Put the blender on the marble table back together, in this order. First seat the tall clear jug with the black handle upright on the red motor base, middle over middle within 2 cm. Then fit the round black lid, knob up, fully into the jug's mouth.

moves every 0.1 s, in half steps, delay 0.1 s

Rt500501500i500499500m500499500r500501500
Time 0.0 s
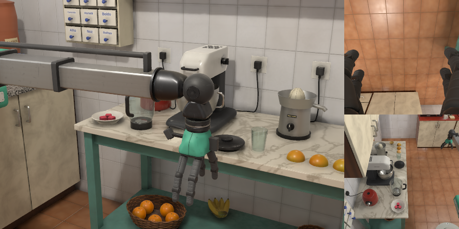C519 R514625473500600500549500587126t518426647i518574647m482574647r482426647e492563484

R498500513501502497500t500509500i500491500m500491500r500509500
R494500531503508494500t500512500i500488500m500488500r500512500
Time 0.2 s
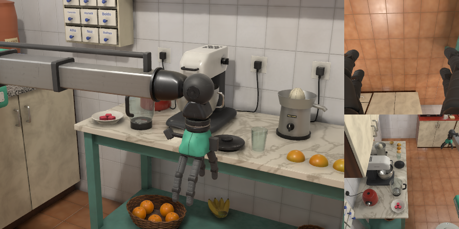C519 R514625474501600500549499587126t518429647i518571647m482571647r482429647e491563484

R489498554507514492500t500511500i500489500m500489500r500511500
R484498578509520488500t500508499i500490499m500490499r500510499
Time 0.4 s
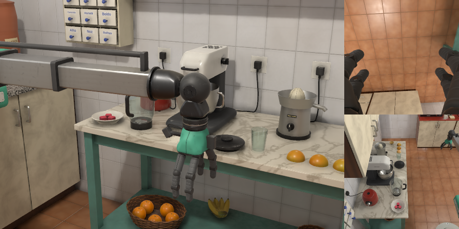C519 R513624480504600502554496584108t518438647i518562647m482562647r482438647e488563489

R481496598512524484500t500506500i500489500m500489500r500511500
R476494612516526484500t500505500i500489500m500489500r500511500
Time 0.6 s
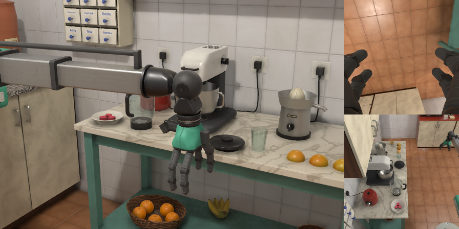C519 R511624491510599506561489579098t518442647i518556647m482556647r482444647e482563496

R474492618518528483500t500506500i500488500m500488500r500512500
R474490618519528485500t500507500i500489500m500489500r500511500
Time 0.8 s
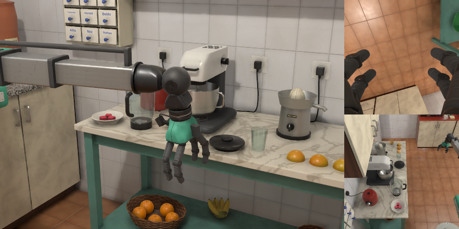C519 R509623504517598511568480571088t518445647i518549647m482549647r482451647e475563506

R473488619522528486500t500508500i500489500m500489500r500511500
R473486619523528487500t500508500i500488500m500488500r500512500
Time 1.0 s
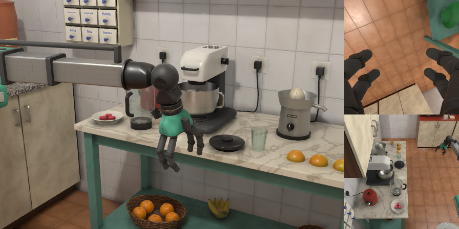C519 R506622518524596516574471561077t518450647i518543647m482543647r482457647e468563515

R470484618524526489500t500509500i500488500m500488500r500512500
R469482616525524491500t500509500i500489500m500489500r500511500
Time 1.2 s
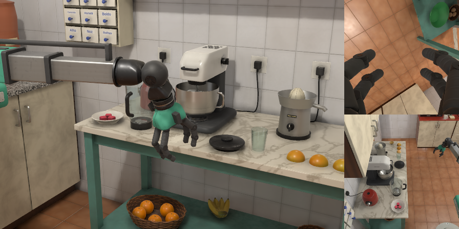C519 R503620531530593521578463550064t518455647i518536647m482536647r482464647e461563524

R468482614527524492500t500509500i500495500m500495500r500505500
R466480615528522493500t500512500i500496500m500496500r500504500
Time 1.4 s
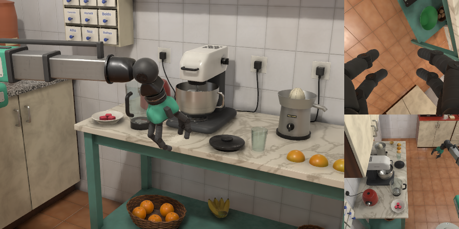C519 R500618544535589527581456539054t518461647i518531647m482531647r482469647e454563533

R463478615528522496500t500505500
R462476613529520498500t500510498i500482495m500482495r500518495
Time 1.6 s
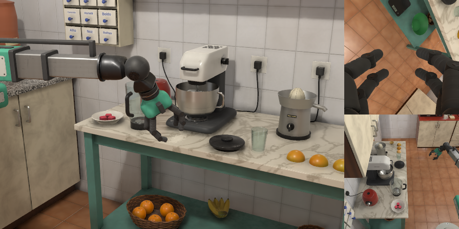C519 R496616557540586533583451527046t518467647i518529647m482529647r482471647e447563541

R462476613529518498500t500504500i500499500m500499500r500501500
R460476612530518499500t500510498i500488497m500488497r500512497
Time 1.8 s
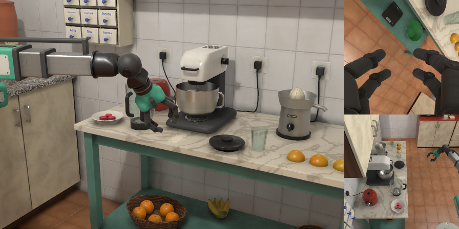C519 R492613570543581539584448515033t518472646i518520645m482520645r482480645e441563549

R457474611531518501500t500500501i500508502m500508502r500492502
R456474610531516501500i500506501m500506501r500494501
